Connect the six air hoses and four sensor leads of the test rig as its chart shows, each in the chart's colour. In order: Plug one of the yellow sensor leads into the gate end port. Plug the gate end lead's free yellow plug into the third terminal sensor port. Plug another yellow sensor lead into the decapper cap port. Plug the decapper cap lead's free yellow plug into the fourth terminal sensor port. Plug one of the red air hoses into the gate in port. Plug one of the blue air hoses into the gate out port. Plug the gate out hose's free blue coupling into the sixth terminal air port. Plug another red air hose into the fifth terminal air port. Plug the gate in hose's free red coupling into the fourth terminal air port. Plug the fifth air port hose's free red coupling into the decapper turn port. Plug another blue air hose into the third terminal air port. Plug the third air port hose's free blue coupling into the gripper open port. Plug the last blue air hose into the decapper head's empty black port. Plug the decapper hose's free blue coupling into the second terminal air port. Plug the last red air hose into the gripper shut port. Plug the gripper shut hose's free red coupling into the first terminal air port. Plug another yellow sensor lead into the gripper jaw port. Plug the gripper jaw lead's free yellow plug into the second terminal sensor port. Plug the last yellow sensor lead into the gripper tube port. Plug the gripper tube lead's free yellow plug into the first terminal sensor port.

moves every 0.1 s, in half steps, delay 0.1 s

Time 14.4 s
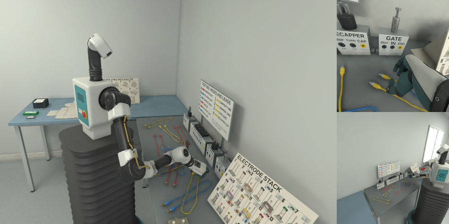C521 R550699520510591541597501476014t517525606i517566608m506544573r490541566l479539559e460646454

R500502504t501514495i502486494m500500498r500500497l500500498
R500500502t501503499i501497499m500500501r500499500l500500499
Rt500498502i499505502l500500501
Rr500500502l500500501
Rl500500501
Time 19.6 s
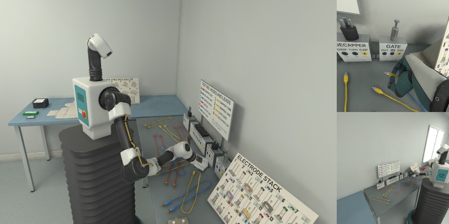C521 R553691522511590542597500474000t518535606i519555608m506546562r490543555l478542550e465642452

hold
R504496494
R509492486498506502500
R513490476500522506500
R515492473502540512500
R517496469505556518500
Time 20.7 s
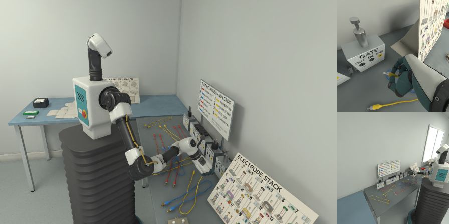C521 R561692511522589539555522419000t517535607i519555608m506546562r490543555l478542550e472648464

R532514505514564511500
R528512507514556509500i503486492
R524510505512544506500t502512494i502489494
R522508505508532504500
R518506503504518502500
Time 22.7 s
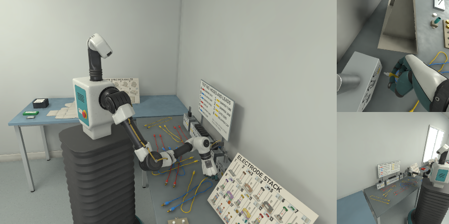C521 R573696512533587537510536407000t517535607i519555609m506546562r490543555l478542550e480653484

R516494503
R514496504
R510496504
R508496504
R508494504
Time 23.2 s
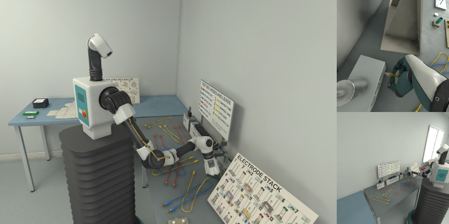C521 R576696513533587537510536407000t517535607i519555609m506546562r490543555l478542550e483652486

R510494504500502500500
R512494504500504500500t503514492i503487491
R514494505500504500500t503517491i503485490
R514494505498504500500t504519489i504483488
R518492507498506502500t505521487i505481486
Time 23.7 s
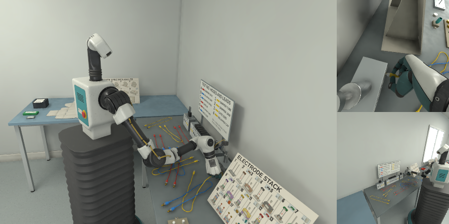C521 R577695513533587536507536407000t515535606i519555609m506546562r490543555l478542550e484652489

R518492507500506502500t506522486i505479484
R518492507t506523485i505478483
Rt507523485
hold
R514494507
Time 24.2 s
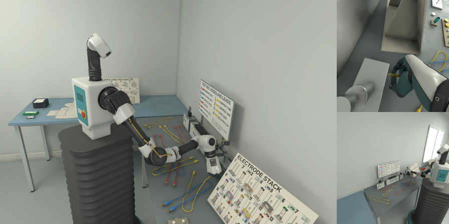C521 R578695513533588535504536407000t513536606i519555609m506546562r490543555l478542550e486651492

R512494506
hold
hold
R512494504
hold
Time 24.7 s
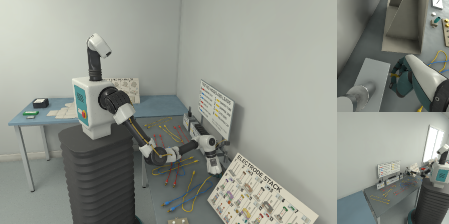C521 R579695513533587535504536407000t513536606i519555609m506546562r490543555l478542550e486651492

hold
R512494508498502500500
R516494509498504500500
R516496509
R514498507
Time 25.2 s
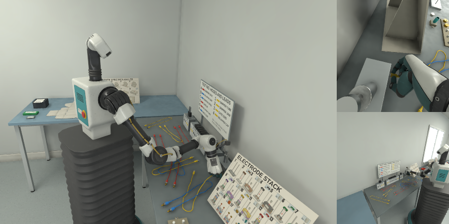C521 R579696514533588534502535406000t513536605i519555609m506546562r490543555l478542550e487651494

R514496504
hold
hold
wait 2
R508494502502494498500
R502494500502490496500
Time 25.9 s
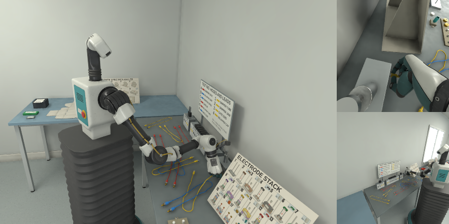C521 R579696514534588535503536407000t513536606i519555609m506546562r490543555l478542550e486651493

R496496498502488496500
R490496496500490496500t505517490i504482488
Rt501506497i501493497
R498494500t498499499i500501500
Rt498497499i500504500
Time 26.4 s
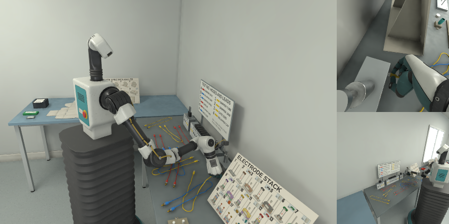C521 R579696513534587537510536407000t514535606i519555609m506546562r490543555l478542550e484652489

R500496502t499495499i500506499
Rt501492501i499510499m500499505r500498504l500498503
R498496500t503495501i499507499m500499506r500499503
R498492498t503499501i499504499m500498508r500498507l501498506
R496486496t503502500i500500499m500499507r500499504l501499503
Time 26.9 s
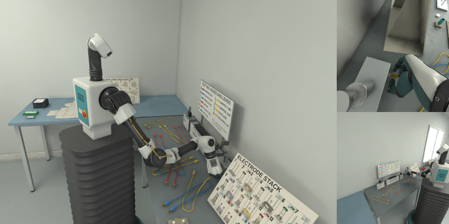C521 R579695513533587537510536407011t516528606i518565608m506544569r490541560l478540555e485652489

R496478494l501498503
R492470490t501499500i500501500m500500503r500500502l501499503
R484468489498496500500m500500502r500500502
R472468487496490498500r500500502
R454470492492472496500r500500502l500500501
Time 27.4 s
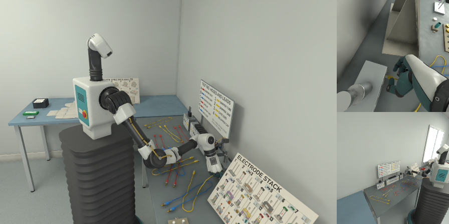C521 R576690511533587537513535407011t517528606i518566608m506543574r490541564l479539558e484650483

R440470498486456495500r500500502l500500501
R428480515484442493500
R423490531482436489500
R419500541483432485500
R422506545483430483500
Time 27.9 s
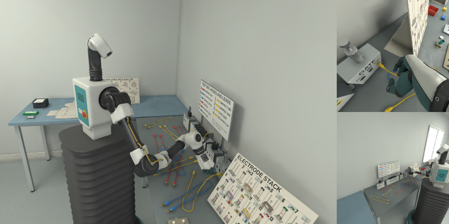C521 R559686515523590538555520419012t517528606i518566608m506543574r490541566l479539559e472650467

R425514543487432482500
R433524540489438482500
R445532534491444484500
R459538529494452486500
R477538525498464488500
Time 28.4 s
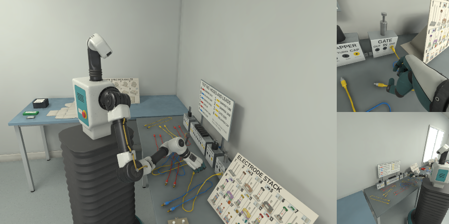C521 R544693523516591539589504455012t517528606i518566608m506543574r490541566l479539559e455653461

R489536518500476492500
R496526514500486496500
R498516510
R498508506
hold
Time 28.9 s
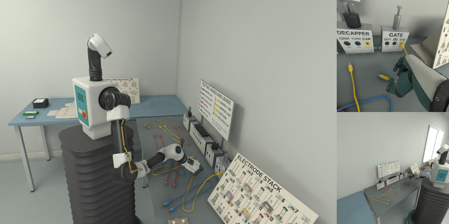C521 R543699526514591540594500466012t517528606i518566608m506543574r490541566l479539559e451655463

hold
R500498502
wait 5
R500498504
hold
hold
R500498502
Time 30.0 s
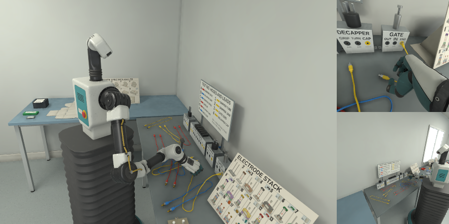C521 R543699526514590540594500466012t517528606i518566608m506543574r490541566l479539559e450655463

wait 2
R502504510
R503512516
R503524522500498500500
R503530522
R505532518
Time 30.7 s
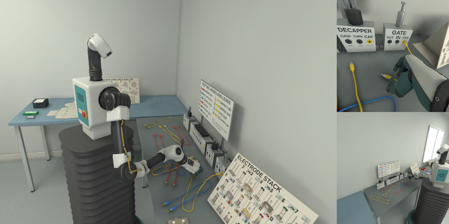C521 R544703530514590540594500467012t517528606i518566608m506543574r490541566l479539559e449659469

R502528512500500498500
R500524506
R498518502498500500500
R500510500
R500504500
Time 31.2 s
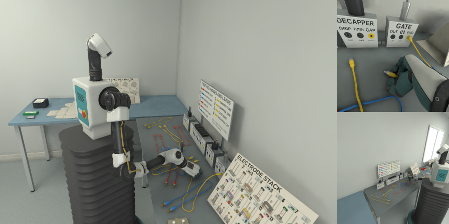C521 R544709531514591540594500467012t518528606i518566608m506543574r490541566l479539559e448661473

hold
hold
Rt499505500i500495500
hold
hold
Ri501495500
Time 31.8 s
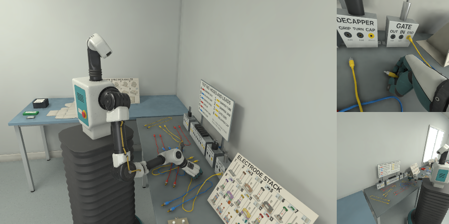C521 R544709531514591540594500467006t518532606i518562608m506543574r490541566l479539559e448661473

hold
Rt500502501i501495501
Rt500503501i500495501
Ri500495500
R498504502t500503498i500496497
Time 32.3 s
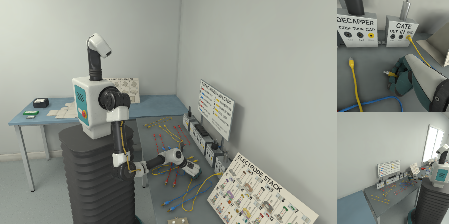C521 R544709531514591540594499467001t518534607i519557609m506543574r490541566l479539559e448661473

Rt501511493i502489492m500500497r500500498l500501498
Rt502519488i504483487r500500497l501500497
Rt502520488i504482487m500500497
Rt502521488i504480487m500500497r500500497l501501497
Rt503521488m500500497r500500497l501500497
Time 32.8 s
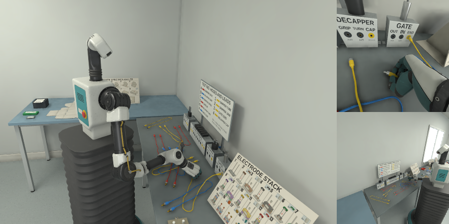C521 R544709531514591540594499467000t518535605i519555607m506543571r490541563l479539557e448661474

Rm500500497
Rt503521487m500500497r500500497l500500498
hold
Ri504480486m500500497r500501497l500501498
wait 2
Rm500501498r499501499l500501499
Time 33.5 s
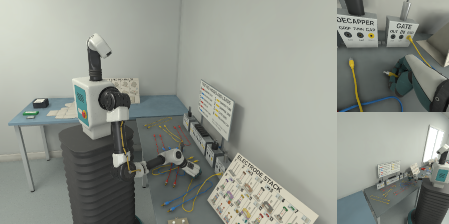C521 R544709531514591540594499467000t518536606i519555607m507544564r490541557l479540552e448661474

R498496500
R498490500
R498482502m500501499r500501499l500501499
R498474502t502517489i503484488m500501499
R498464502t502513493i503487492m500501498r500501498
R500456502500502500500t501509495i501491494l500501499
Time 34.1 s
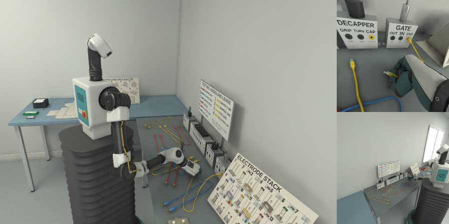C521 R544706531514591540594500467000t517535606i519555608m506545563r490543556l478542551e448660472

R504442502500510500500r500501499
R510432502500520500500m500500501
R522432503500526500500
R530446503500528500500t501511495i502489494r500500501l500499501
R532458503500524500500t501510495i502490494
